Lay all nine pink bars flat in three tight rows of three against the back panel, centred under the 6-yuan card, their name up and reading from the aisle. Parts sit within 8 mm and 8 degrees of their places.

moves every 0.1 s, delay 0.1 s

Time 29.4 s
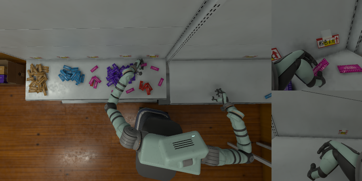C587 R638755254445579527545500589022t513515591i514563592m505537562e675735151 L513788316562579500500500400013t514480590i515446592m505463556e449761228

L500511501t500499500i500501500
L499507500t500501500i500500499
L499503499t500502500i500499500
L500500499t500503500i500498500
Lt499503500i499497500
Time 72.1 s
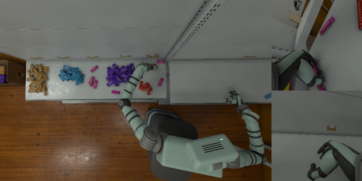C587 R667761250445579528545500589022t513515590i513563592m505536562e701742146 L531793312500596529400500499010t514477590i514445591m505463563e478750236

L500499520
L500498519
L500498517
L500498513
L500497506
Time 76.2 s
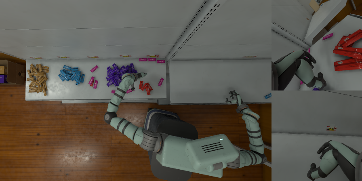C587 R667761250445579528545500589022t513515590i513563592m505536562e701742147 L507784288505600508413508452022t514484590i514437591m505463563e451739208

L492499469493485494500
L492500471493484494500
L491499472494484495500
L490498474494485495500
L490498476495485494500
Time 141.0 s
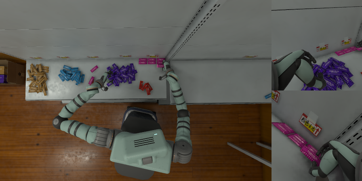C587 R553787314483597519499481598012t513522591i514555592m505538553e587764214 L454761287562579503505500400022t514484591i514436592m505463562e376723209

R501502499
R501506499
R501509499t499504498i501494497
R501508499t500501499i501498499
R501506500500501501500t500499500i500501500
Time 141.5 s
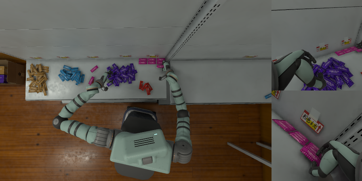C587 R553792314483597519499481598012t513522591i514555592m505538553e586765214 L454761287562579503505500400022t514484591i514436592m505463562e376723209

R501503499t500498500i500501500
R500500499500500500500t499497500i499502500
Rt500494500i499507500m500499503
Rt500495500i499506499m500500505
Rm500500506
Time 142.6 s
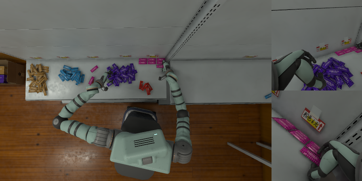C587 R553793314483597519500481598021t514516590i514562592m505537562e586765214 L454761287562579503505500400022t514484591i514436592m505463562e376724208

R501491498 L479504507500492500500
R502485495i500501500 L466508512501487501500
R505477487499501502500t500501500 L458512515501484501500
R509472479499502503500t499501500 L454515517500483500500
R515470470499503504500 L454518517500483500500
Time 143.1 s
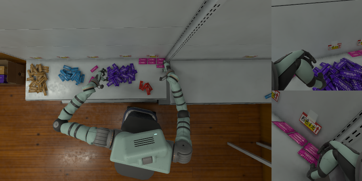C587 R555785310481597518501482598022t514515591i514563592m505537562e589766211 L437767294560579516526500404022t514484591i514436592m505463562e376728202

R519470463498504506500 L455520516500482501500
R521472459497505506500 L456521516500482501500
R522473458497506507500 L457522516501483501500
R524475458498506507500 L462521514501485501500
R525477457498506508500 L470518511500488501500
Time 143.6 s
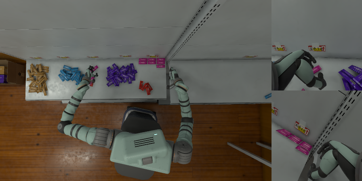C587 R565770289472594518512485598022t513515591i514563592m505537562e598770197 L412779304552579534555500417022t514484591i514436592m505463562e379739199

R527479458497506509500 L482511507500493501500
R530480459497507509500 L493504503500496500500
R534482460498508510500 L498500500
R537485462499509512500 L500499499
R539491467499511513500e512499463
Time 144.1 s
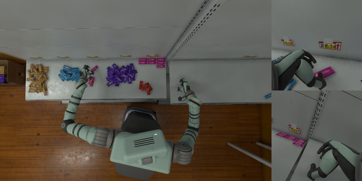C587 R579760269460590519526491596022t513515591i514563592m505537562e607770183 L405784307548579539563499422022t514484591i514436592m505463562e380742199

R539497473499511513500e504502466
R534505480500509511500e497505471
R526510486500507508500e493506478
R516508492500505505500e493505488
R507504496
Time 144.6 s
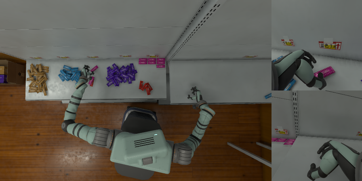C587 R598760256445579527544500590022t513515591i514563592m505537562e608772165 L405784307548579539563500423022t514484591i514436592m505463562e380742199

hold
hold
L500498499
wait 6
L501499500
L502502501
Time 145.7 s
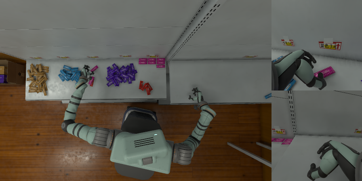C587 R599761256445579528545500589022t513515591i514563592m505537562e608772164 L405784307548579539563500422022t514484591i514436592m505463562e380742199

L505508503501501500500
L507512505501502500500
L508515505
L507514504t500497500i500503500
R501499499 L505511502t500495500i500505500
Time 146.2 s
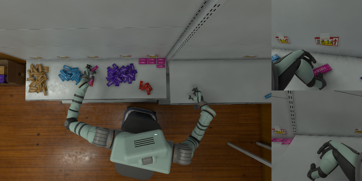C587 R599761256445579528545500589022t513515591i514563592m505537562e608772164 L409791309549579538562500421021t514484591i514437592m505463562e384748202

L502507501i500505500
L501503500i500505500
Lt500498500i500505500
Lt500499500i501505500
Lt500503500i501505500
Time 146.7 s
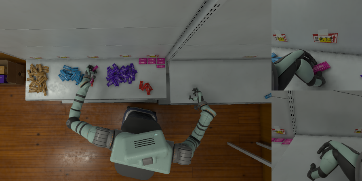C587 R600761256445579528545500589022t513515591i514563592m505537562e608772164 L409793310548579538562501421013t514479591i514444592m505463561e385749203

Lt500501499i500501499
L501501499500500500500t500497498i500503498m500501500
Lm500500498
L500501499t500495499i500503499m500500497
Li500504499
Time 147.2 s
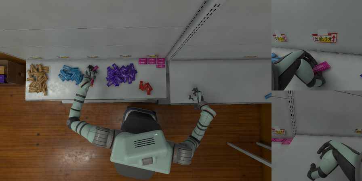C587 R600761256445579528545500589022t513515591i514563592m505537562e608772164 L409793310548579538562501421012t514479590i515445591m505463559e385749203

L500499499t500496499i501505499m500500497
L500497499t500495498i501506498
L500491499
L501484498500502500500m500500498
L507478496499506501500t500497498i501505498m500500498
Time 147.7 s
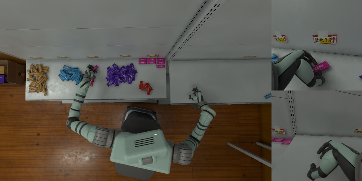C587 R599761256445579528545500589022t513515591i514563592m505537562e608772164 L409790310549579538561500421012t515478591i514445592m505463556e384747203

L512477493499510502500t499499499i500504499m500499498
L517479490499514502500m500499500
L520483488498517502500m500500501
L522486487498518503500t500498499i501505498
L522487488499518503500
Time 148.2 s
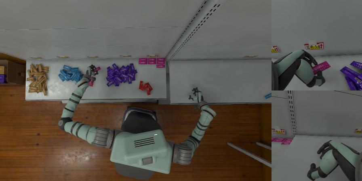C587 R599761256445579528545500589022t513515591i514563592m505537562e608772164 L418781305552582524541500409012t514479591i514445592m505463555e378735204

L521489488499518503500t500497498i501506497m500500499
L521490488499519503500t500496498m500499498
L522491488499519503500i501507497
L522491487500518503500t499495498
L522492487500518503500m500500499
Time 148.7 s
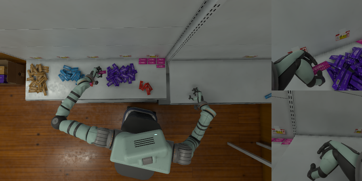C587 R599761256445579528545500589022t513515591i514563592m505537562e608772164 L431776297551586502503501400012t515478591i514445592m505462554e376719210

L522493488500518503500
L521493488500518503500
L522493487500518503500t500496498
L522495487501518503500t500497498i501506497
L522495488501518503500t500498498i501505497
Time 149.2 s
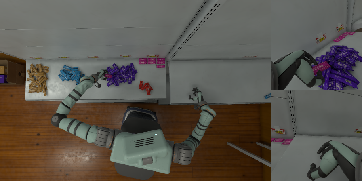C587 R599761256445579528545500589022t513515591i514563592m505537562e608772164 L443774291543589486469501405012t514478591i514445592m505462553e377719214

L522495488501518503500t500498499i501505498m500500501
L521496487501518503500t500499499i501504498
L521497487502518503500m500501502
L522497488502518503500m500501502
L522498488502518503500t499499499
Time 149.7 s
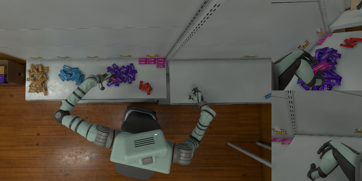C587 R599761256445579528545500589022t513515591i514563592m505537562e608772164 L455773284531592476438500421012t514479591i515445592m505463555e380724220

L522498488502518502500
L522499487502518502500
L522499487502517502500
L521500487503517502500
L521500487503518501500
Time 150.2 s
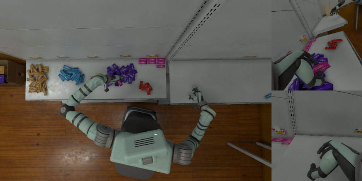C587 R599761256445579528545500589022t513515591i514563592m505537562e608772164 L467773277517594472415500447012t514479591i515445592m505463555e386730228

L522501487503518501500
L522502488503518501500
L521502488503518501500
L521502487503518501500
L522503487503517501500
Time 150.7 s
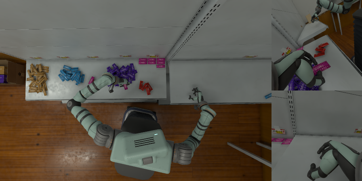C587 R600761256445579528545500589022t513515591i514563592m505537562e608772164 L477775271507596473403500476012t514479591i515445592m505463555e392735235

L522504487503517500500
L521505487503518500500
L521506487504518500500
L521507488504517500500
L521509488503517499500e524515510
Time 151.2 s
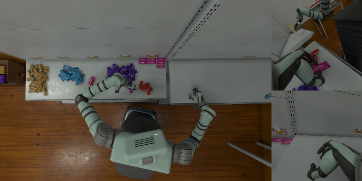C587 R600761256445579528545500589022t513515591i514563592m505537562e608772164 L489779265497598479401499511012t514479591i515445592m505463555e403741243

L519510488502516499500e523516507
L515511490502513499500t500498499m500500501
L509508493502508500500t500499499
L504503496501503500500
hold
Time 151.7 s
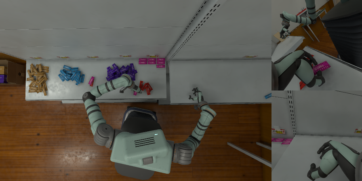C587 R600761256445579528545500589022t513515591i514563592m505537562e608772164 L498784260494598484406499534012t514479591i515445592m505463556e414747247

hold
L499499500
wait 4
L499499500
hold
hold
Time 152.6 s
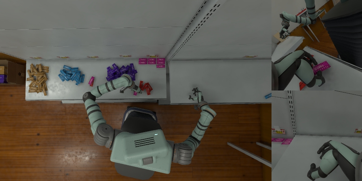C587 R600761256445579528545500589022t513515591i514563592m505537562e608772164 L497785260494598484406500534012t514479591i515445592m505463556e414748247

hold
B499503500
B497513500
B494527500
B490539501
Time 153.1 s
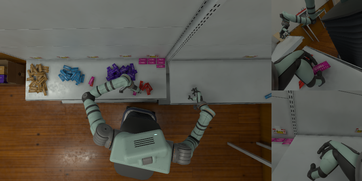C587 R595762256445578528545500589022t513515591i514563592m505537562e602772164 L493785260493598484406499534012t514479591i515445592m505463556e407747247

B488548501
B487555501
B486557501
L500499500500501500500 B486555501
L501498499 B488550500
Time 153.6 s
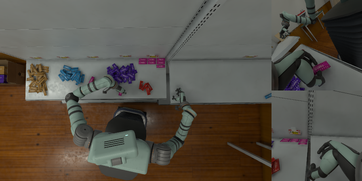C587 R565761255445579528545500589022t513515591i514563592m505537562e578772163 L463785259494598484406500534012t514479591i515445592m505463556e383748246

B490541500
B492530501
B496517501
hold
hold
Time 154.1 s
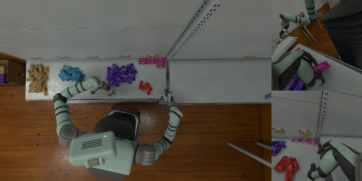C587 R547761255445579528545500589022t513515591i514563592m505537562e557772163 L445785259494598484406500534012t514479591i515445592m505463556e363747245

hold
hold
hold
hold
hold
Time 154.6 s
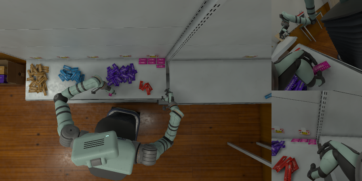C587 R548761255445579528545500589022t513515591i514563592m505537562e557772163 L446785259494598484406500534012t514479591i515445592m505463556e362747245

hold
hold
hold
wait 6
R499499500
hold
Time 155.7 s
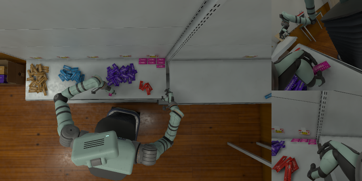C587 R548762255445579528545500589022t513515591i514563592m505537562e557772163 L446785259494598484406500534012t514479591i515445592m505463556e362747245

R499498499
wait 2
L500500499
L500502499
L500507499
L500511499
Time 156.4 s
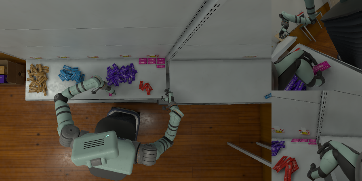C587 R548761255445579528545500589022t513515591i514563592m505537562e557772163 L446785259494598484406500534012t514479591i515445592m505463556e363748245

L499514499
L500514499t501499499i500503499
L500510499t500499500i500501500
L499505499t500501500i500499500
L500502499t499502500i500498500
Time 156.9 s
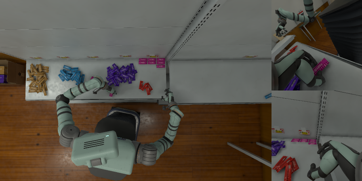C587 R548761255445579528545500589022t513515591i514563592m505537562e557772163 L446793259494598484406500534012t515479591i515445592m505463556e364752243

Lt499503500i500497500
Lt499503500i500497500
Lt499504500i499496500
Lt500502500i499496500m500500503
Lm500500504
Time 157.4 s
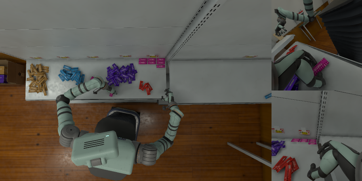C587 R548761255445579528545500589022t513515591i514563592m505537562e557772163 L446794259494598484406500534019t513483591i514440592m505463556e364752243

Lm500500504
Lm500500503
Lm500500502
L499498499
L499496499m500500501
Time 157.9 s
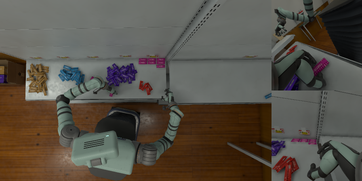C587 R548761255445579528545500589022t513515591i514563592m505537562e557772163 L446793259494598484406500534020t514484591i514438592m505463562e364752243

L499492499
L497488498501500499500t500501500i500498500
L490485496503501499500
L480483494506501499500
L468482494509502498500
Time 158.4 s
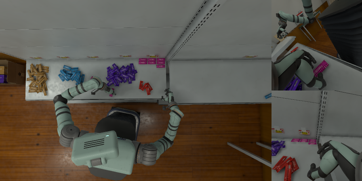C587 R548762255445579528545500589022t513515591i514563592m505537562e557772163 L442787257495599489406499535022t514484591i514437592m505463562e358748241

L459484496512504497500
L456487504513504496500e464485473
L457489513512504497500e470486474
L460492523511504497500
L464494530511504497500
